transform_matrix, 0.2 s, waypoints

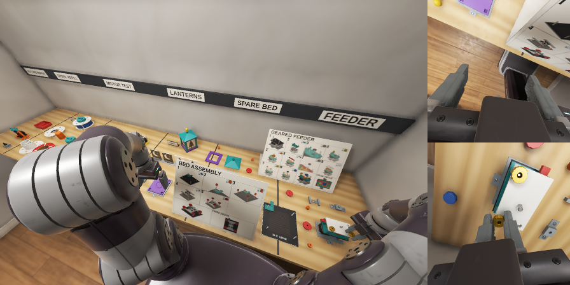R 354 -478 902, 0 0 -100, 87 50 0, 19. L 235 348 1072, 1 1 -100, 21 -98 -1, 94. Base. Camera 20 24 1586, 69 22 -69, 30 -95 0
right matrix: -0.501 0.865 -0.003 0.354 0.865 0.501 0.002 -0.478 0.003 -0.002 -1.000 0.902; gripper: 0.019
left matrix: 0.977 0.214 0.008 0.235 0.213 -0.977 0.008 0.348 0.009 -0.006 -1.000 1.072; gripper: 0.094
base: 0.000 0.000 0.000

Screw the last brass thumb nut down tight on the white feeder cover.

right matrix: -0.192 0.981 -0.003 0.354 0.981 0.192 0.003 -0.478 0.004 -0.003 -1.000 0.902; gripper: 0.000
left matrix: 0.977 0.214 0.008 0.235 0.213 -0.977 0.008 0.348 0.010 -0.006 -1.000 1.072
